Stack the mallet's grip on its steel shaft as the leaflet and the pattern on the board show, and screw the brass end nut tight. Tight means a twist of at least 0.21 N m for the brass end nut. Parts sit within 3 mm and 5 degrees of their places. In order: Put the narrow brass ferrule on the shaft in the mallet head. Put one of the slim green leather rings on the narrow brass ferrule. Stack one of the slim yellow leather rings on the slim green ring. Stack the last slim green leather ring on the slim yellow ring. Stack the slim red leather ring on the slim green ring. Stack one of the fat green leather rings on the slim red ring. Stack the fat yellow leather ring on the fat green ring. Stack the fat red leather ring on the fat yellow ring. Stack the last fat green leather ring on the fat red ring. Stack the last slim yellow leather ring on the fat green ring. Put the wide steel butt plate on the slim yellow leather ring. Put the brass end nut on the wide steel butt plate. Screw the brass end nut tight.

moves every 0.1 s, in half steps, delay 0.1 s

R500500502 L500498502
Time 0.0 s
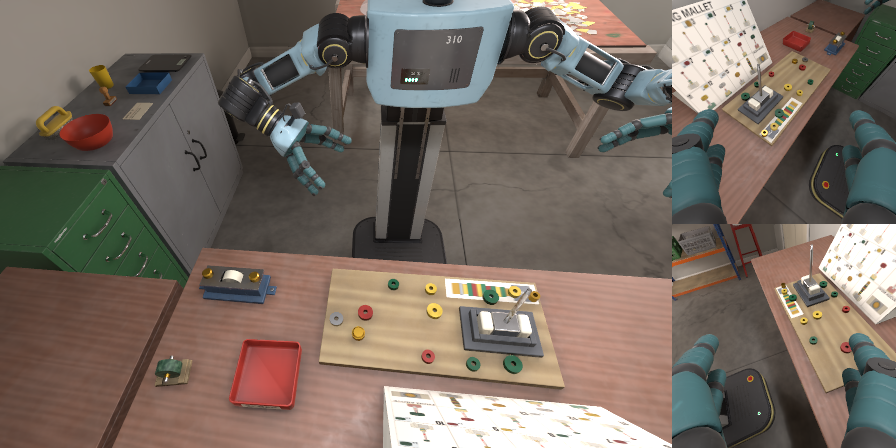C550 R489617390578555471458512410112t519434631i519566631m481566631r481434631e432617475 L631607370425556466454492588112t519566631i519434631m481434631r481566631e672618453

R500494502 L500494502
R500482502e500482500 L500482502e500482500
R498464502e500464500 L498464502e500464500
R498446502e500448500 L498446504e500448500
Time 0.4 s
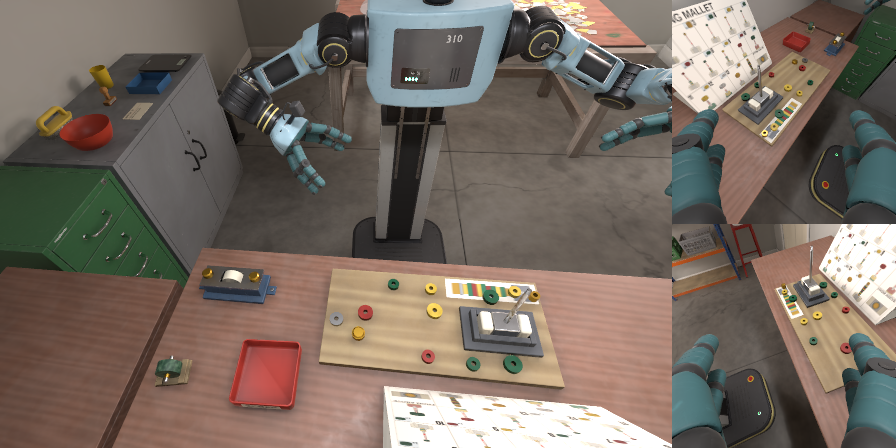C550 R489615390578555471458512410112t519434631i519566631m481566631r481434631e432616475 L631605370425556466454492588112t519566631i519434631m481434631r481566631e672617453

R498434504e498440496 L498434504e502440498
R500436504e498442496 L500436504e502440498
R500442502e498444498 L500442502e502444498
R500448502e500448500 L500448502e500448500
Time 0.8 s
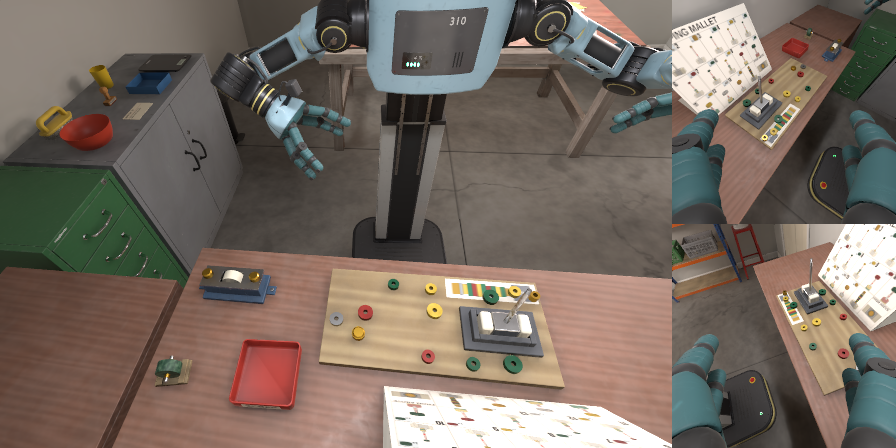C550 R489605390578555471458512410112t519434631i519566631m481566631r481434631e432607474 L631595370425556466454492588112t519566631i519434631m481434631r481566631e672607453

R500448502e500448500 L500448502e500448500
R500456502e502452502 L500456502e498452502
R500472502e502464504 L500470502e496466502
hold
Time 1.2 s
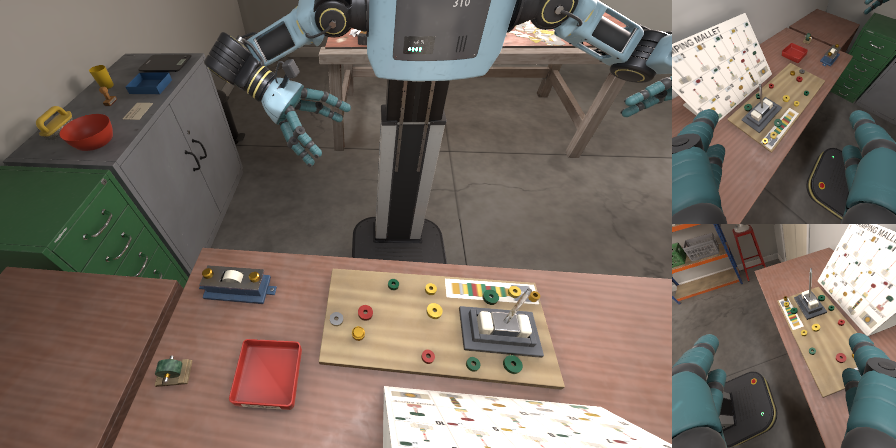C550 R489596390578555471458512410112t519434631i519566631m481566631r481434631e432598474 L631587370425556466454492588112t519566631i519434631m481434631r481566631e672598453

L498496502
hold
hold
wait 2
B502497498
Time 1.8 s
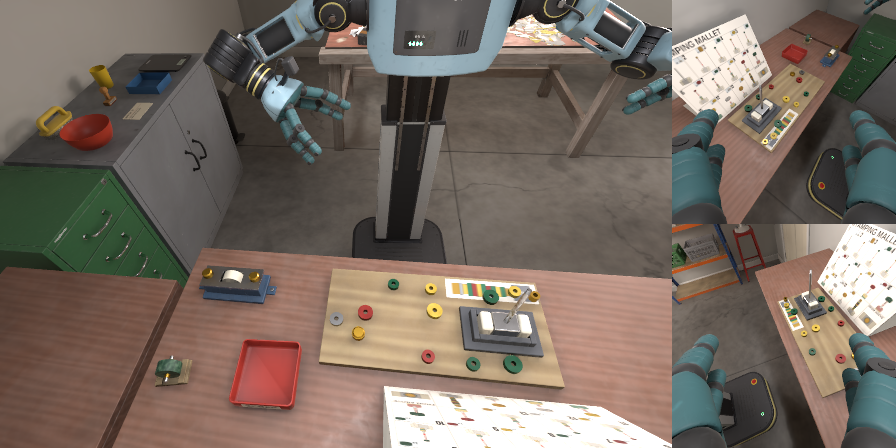C550 R489596390578555471458512410112t519434631i519566631m481566631r481434631e432596475 L631586370425556466454492588112t519566631i519434631m481434631r481566631e672596453

B506488493
B512478486
B517467480
B522458475
